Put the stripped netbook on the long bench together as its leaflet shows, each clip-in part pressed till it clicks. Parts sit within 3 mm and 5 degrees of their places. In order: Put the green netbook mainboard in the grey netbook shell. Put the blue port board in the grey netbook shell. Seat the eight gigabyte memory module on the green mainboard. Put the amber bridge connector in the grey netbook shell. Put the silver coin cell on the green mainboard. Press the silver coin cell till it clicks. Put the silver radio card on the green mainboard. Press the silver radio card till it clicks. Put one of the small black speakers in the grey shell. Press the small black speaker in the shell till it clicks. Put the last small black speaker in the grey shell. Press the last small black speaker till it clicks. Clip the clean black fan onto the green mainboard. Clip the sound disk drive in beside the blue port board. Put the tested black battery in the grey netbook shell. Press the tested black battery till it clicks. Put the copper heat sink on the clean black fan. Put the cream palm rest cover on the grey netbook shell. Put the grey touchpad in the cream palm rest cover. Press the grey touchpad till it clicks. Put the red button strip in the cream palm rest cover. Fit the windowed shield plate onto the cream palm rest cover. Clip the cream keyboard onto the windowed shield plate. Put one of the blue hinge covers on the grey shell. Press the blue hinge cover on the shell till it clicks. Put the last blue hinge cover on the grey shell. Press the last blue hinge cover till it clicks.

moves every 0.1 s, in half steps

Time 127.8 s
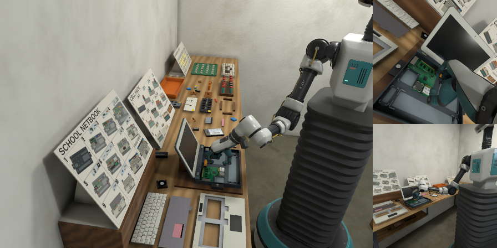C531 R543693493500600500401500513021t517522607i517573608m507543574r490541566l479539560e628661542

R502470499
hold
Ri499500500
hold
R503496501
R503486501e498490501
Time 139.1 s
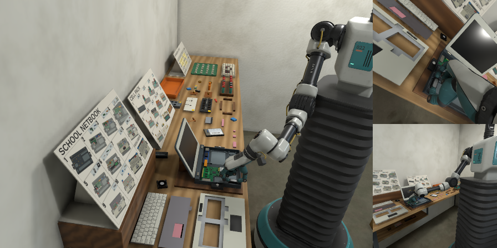C531 R557700471504600496401505512018t518524607i517568608m507545563r490542556l478542550e635638528

hold
hold
R502498499
R502502499500498500500
R502504499
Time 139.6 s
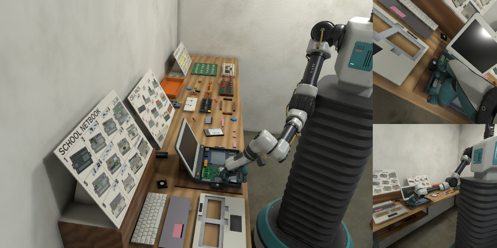C531 R557700471504600496401505511018t518524607i517568608m507545563r490542556l478542550e634638528

R502506499
R502504499
R503506501
R503496501
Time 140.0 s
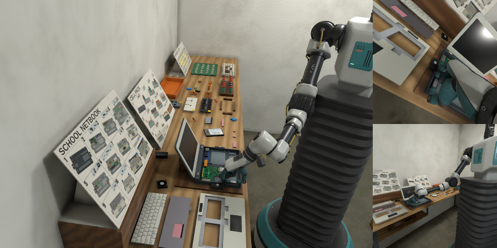C531 R557701470504600496401505511018t517524607i517569608m507545563r490542556l478542550e634637528

hold
hold
hold
hold
hold
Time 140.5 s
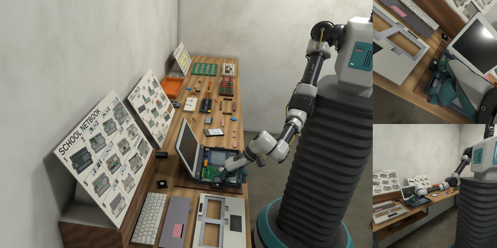C531 R557701471505600496401505511018t518524607i517568608m507545563r490542556l478542550e634638528

Rt499507497i501493497r500501500
Rt500502500i500498500r500501500
Rt500498500i500501500r500499500
Rt500497500i500503500r500499500
